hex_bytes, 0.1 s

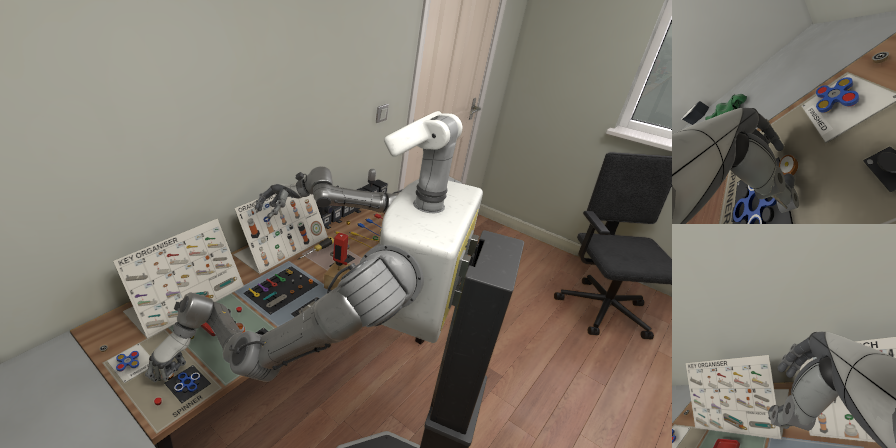R -214 840 1402, -59 64 -49, -64 0 77, 52, tips 13 17 134, 26 85 135, 7 85 135, -11 43 71. L -453 1139 918, -2 100 -3, 64 3 77, 23, tips 15 -23 122, 17 -78 123, 7 -47 81, -11 -44 72. Base. Camera 1152, 3 53 85, 100 -5 0

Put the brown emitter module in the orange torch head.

8008008008008008007EB8008008008008008008008008008008008007FD7FE81A800800800C5A800800800800800800800800800800800800800800800
